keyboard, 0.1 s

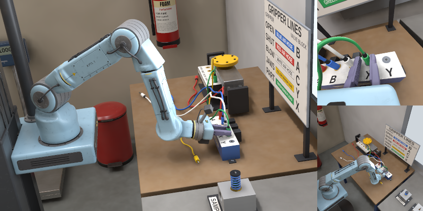R 140 798 1408, 96 24 9, 10 1 -100, 21. Camera 870, -5 43 90, 99 11 0

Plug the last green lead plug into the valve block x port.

> z8
